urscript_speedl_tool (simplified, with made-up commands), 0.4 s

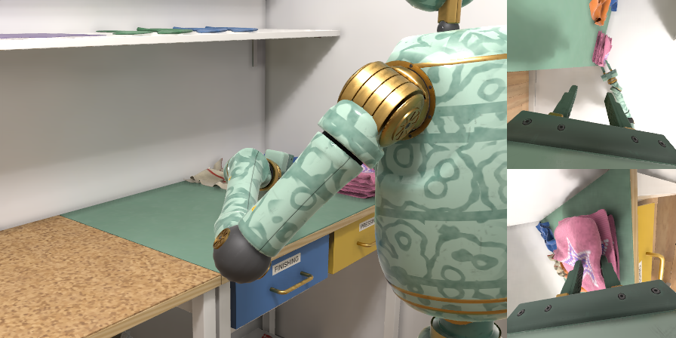R 381 446 1750, -56 66 49, 51 75 -42, 32. L 98 368 1347, 54 33 78, 22 -94 25, 51. Base. Camera 1312, 0 24 97, 100 0 0

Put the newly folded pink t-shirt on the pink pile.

right: speedl(in_tool([-0.001, -0.009, -0.006, -0.10, 0.00, 0.00]), a=5)
right: rq_move(148)
left: speedl(in_tool([0.000, 0.000, 0.000, 0.00, 0.00, 0.00]), a=5)
left: rq_move(136)
set_base([0.000, 0.000, 0.000])
